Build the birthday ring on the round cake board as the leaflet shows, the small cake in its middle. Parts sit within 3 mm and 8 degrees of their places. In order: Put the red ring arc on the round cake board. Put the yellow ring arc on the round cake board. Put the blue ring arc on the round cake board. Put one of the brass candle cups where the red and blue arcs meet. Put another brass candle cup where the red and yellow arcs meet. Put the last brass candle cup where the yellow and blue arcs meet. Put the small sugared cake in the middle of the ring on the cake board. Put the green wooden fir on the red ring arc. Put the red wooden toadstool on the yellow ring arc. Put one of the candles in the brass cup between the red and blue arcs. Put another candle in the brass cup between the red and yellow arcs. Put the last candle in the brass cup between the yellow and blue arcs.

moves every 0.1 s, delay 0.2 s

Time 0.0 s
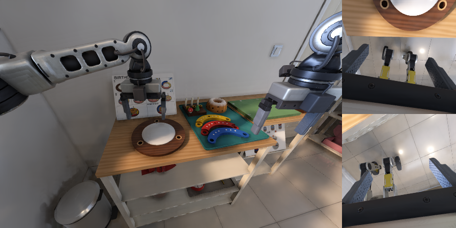C532 R573552308500600500600500499110e614493248 L480557333500600500600500499110e419517296 E501532

hold
B504500495
B516500483
B531499466
R501502502 B545498451
L502501502 B554497441
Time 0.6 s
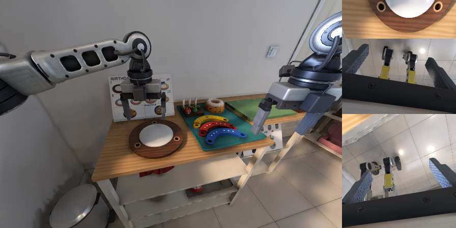C532 R573552308500600500600500499110e615493249 L480557333500600500600500499110e419517297 E501532

R501500500 B558497437
R501500500 B556497439
B550497445
B539498456
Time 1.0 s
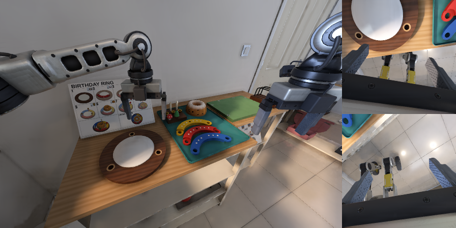C532 R573552307500600500600500499110e614493247 L480557332500600500600500499110e418517291 E501532

B526499471
R499499499
L498499498 B501500503
R499499499 B498500514
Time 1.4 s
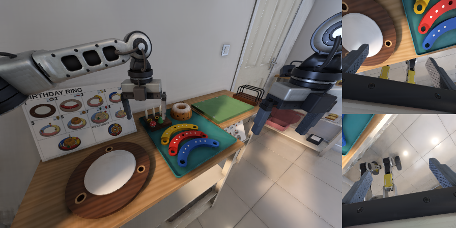C532 R573552307500600500600500499110e614493248 L480558332500600500600500499110e419517296 E500532

B499500523
R499500502 B500500532
L499500500 B501500541
R499500500 B501500550
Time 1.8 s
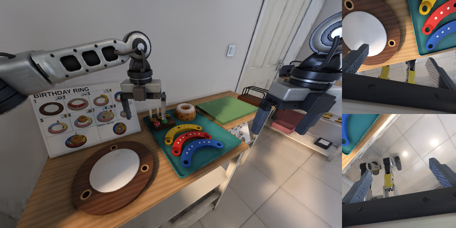C532 R573552308500600500600500499110e614493248 L480557332500600500600500499110e419517296 E501532

B500500557
B500500563
B500500569
R499500500 L499500500 B500500574
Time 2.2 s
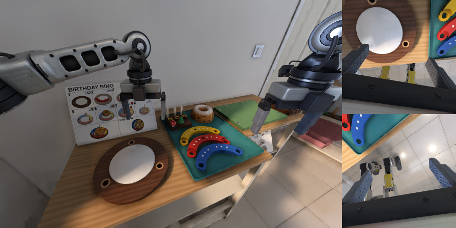C532 R573552308500600500600500499110e615493246 L479557332500600500600500499110e421517298 E501532

B500500578
B500500580
B500500582
B500500582
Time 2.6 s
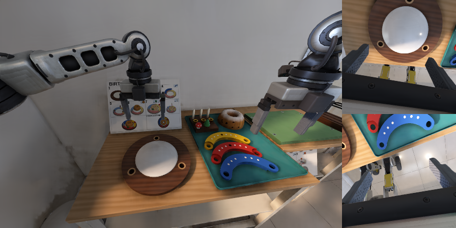C532 R573552308500600500600500499110e615492245 L479557332500600500600500499110e421517298 E501532

B500500581
B500500579
B500500576
B500500572
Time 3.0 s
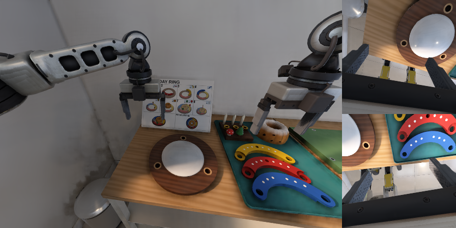C532 R573552308500600500600500499110e615492245 L479557332500600500600500499110e421517298 E501532

B500500567
B500500560
B500500553
R501500500 L501500500 B500500545
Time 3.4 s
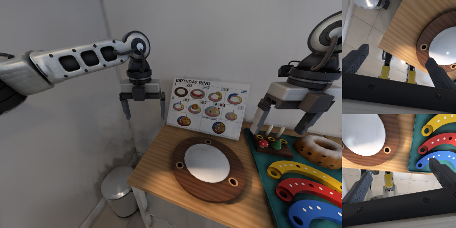C532 R573552308500600500600500499110e615492246 L479557332500600500600500499110e420517297 E501532

B500500537
B500500528
B500500519
R501500499 L501500500 B500500509
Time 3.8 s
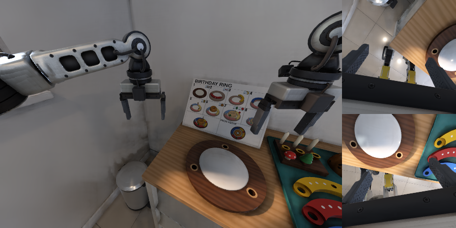C532 R573552308500600500600500499110e614492248 L480557332500600500600500499110e420517297 E501532

hold
L501500500
hold
hold
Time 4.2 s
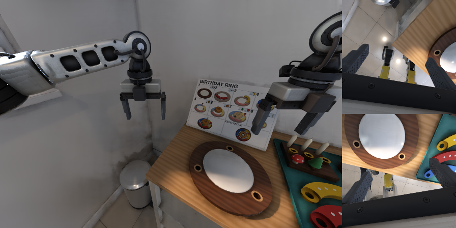C532 R573552307500600500600500499110e614493248 L480557332500600500600500499110e419517296 E501532

E496501
E478503
E449508
E414513
E385517
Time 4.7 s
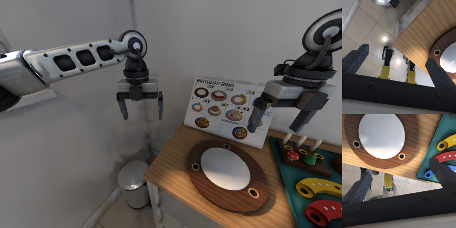C532 R567552313500600500600500507110e612492257 L471557331500600500600500507110e414517289 E496533

E367520
E364520
E376519
E401515
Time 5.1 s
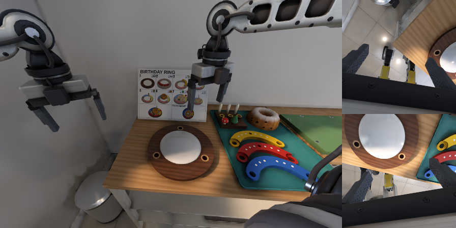C537 R514550334500600500583500556110e582491309 L423555302500600500583500556110e394515238 E466537

E437509
hold
hold
hold
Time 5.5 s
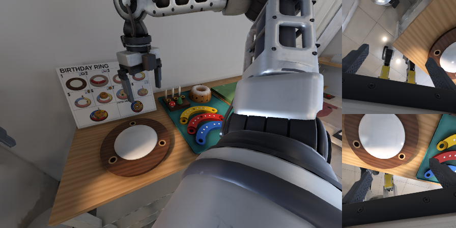C540 R477549333500600500559500581110e549489332 L402554271500600500559500581110e397514201 E446540

hold
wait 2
R508505504500507500460
R516510509500516500460
R525515514500524500465
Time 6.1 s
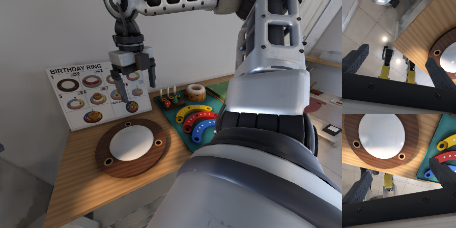C540 R477550333500600500561500579089e549490333 L402554270500600500558500581110e397514200 E446540

R531519517500529500500
R534520519500532500500
R534520519500532500500
R532520518500531499500
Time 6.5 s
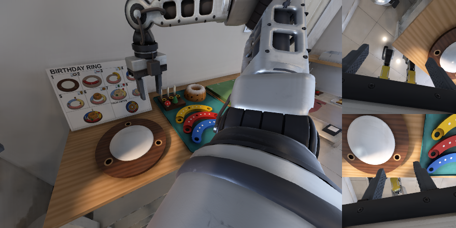C540 R489557340500600500588500548054e561499333 L402554270500600500558500581110e397514200 E446540

R531519517500530499500e528547502
R527516515500526499500e522542500
R521514512500521499500e516513493
R519512511501518499500
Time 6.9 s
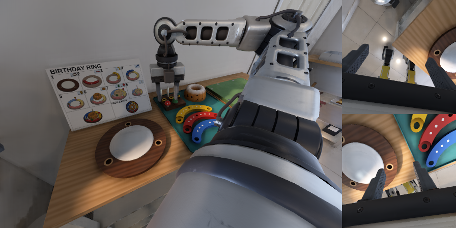C540 R502565347499600499600501507054e573518334 L402554270500600500558500581110e397514200 E446540

R522512511501519499500
R528515514500525500500
R532519518500531500500
R534520519501532500500
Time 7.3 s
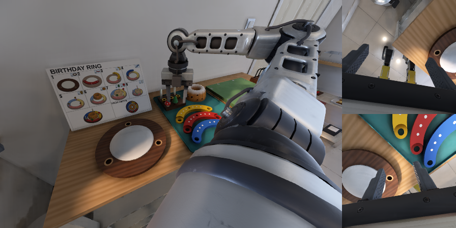C540 R510570352500600500598500481054e579510327 L402554270500600500558500581110e397514200 E446540

R534520519501532500500
R534521519500532500500
R533522519500532500500e500488493
R533524519500532500500
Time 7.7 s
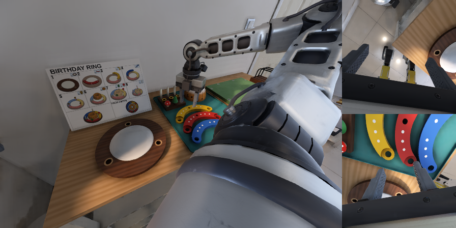C540 R525579360500600500578500437054e582504320 L402554270500600500558500581110e397514200 E446540

R533526518500532499500
R531529517500529499500
R526530514501524500500
R517527509501516500500
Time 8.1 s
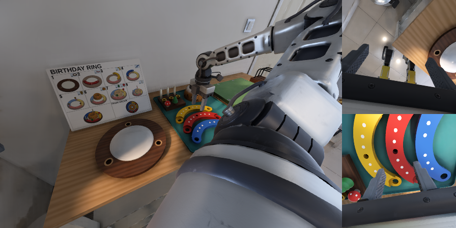C540 R540592369500600499536499407054e582503320 L402554270500600500558500581110e397514200 E446540

R508520505500508500500
R503510502500503500500
hold
hold
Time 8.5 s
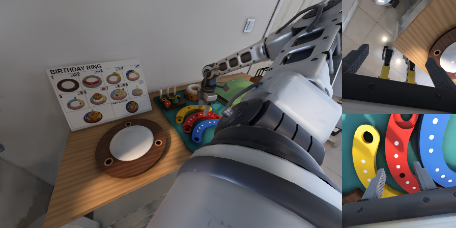C540 R545600371500600500520500402054e581505323 L402554270500600500558500581110e397514200 E446540

hold
R499508501
R499515501
R500516501
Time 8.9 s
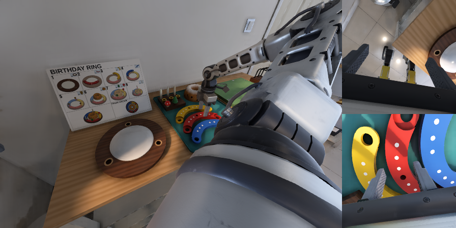C540 R545600371500600500520500402054e581506323 L402554270500600500558500581110e397514200 E446540

R500512500
R500507500
hold
hold
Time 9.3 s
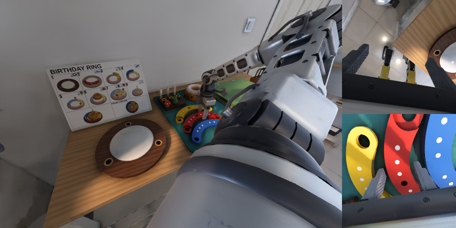C540 R545607371500600500520500402054e580509325 L402554270500600500558500581110e397514200 E446540

R500500500500500500478
hold
hold
hold
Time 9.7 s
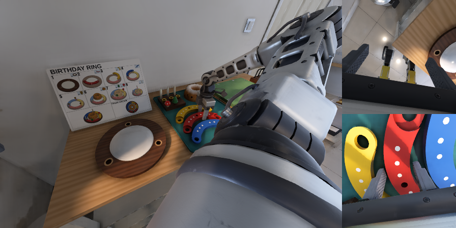C540 R545607372500600500520500402042e580509325 L402554270500600500558500581110e397514200 E446540

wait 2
R499487499500499500500
R496476497500496500500
R486474488500485500500
R476481478500473500500
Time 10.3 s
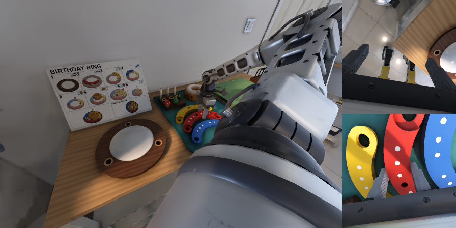C540 R544602371500600500523500403042e581506323 L402554270500600500558500581110e397514200 E446540

R471488473500468500500
R469493472500467500500
R469497472499467500500
R469498472499466500500
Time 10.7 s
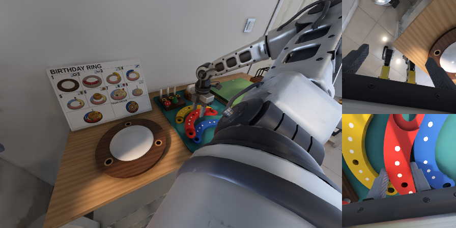C540 R531596359500600501567500426042e581503322 L402554270500600500558500581110e397514200 E446540

R469498473500466500500
R470499472500467500500
R470500472499467500500
R469500473499467501500
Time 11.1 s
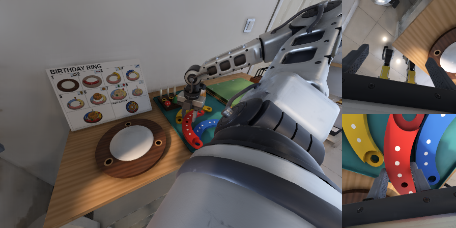C540 R518595347501600501595500468042e579507325 L402554270500600500558500581110e397514200 E446540

R469499473499467501500
R470499472499467500500
R470499472500467500500
R469500472500467500500
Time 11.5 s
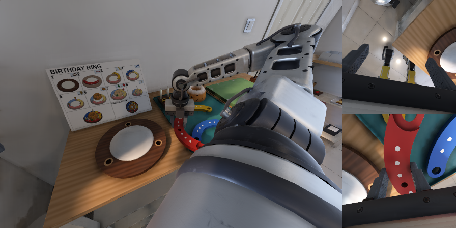C540 R505595335500600500598500518042e576519333 L402554270500600500558500581110e397514200 E446540

R469500472500467500500
R469499473500467500500e463566513
R470499473500467500500
R470499472500467500500e453540507
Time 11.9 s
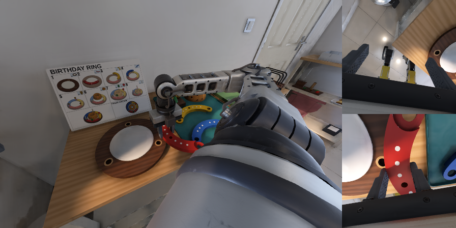C540 R492594323500600500578500563042e564546340 L402554270500600500558500581110e397514200 E446540

R470500472500467500500e452523507
R469500472500467500500e452509508
R469501472499467500500e452500507
R470502472499467500500e453494505
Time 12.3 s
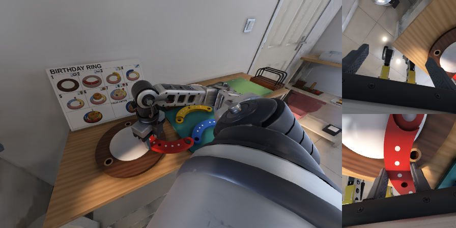C540 R480595313500600500544500590042e543558343 L402554270500600500558500581110e397514200 E446540

R471503473500468500500e455489504
R472504475500470500500e458491501
R478506481500476500500e468498497
R485508487500484500500e480499498
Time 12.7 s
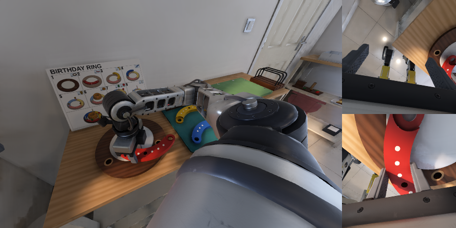C540 R468596301500600500497500600042e524555344 L402554270500600500558500581110e397514200 E446540

R493505493500492501500
hold
hold
R500500500
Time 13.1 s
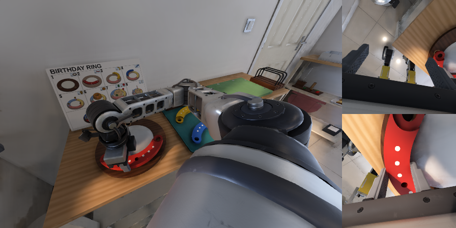C540 R464598298500600500482500598042e518555344 L402554270500600500558500581110e397514200 E446540

R500501500
R500506500500500499500
R500511500
R500511500
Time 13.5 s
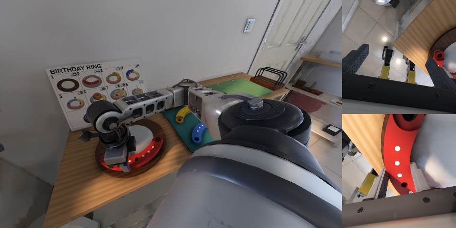C540 R464599298500600500482500598042e518555344 L402554270500600500558500581110e397514200 E446540

R500508500
R501504500
R500502500500500500514
R500500500500500500512
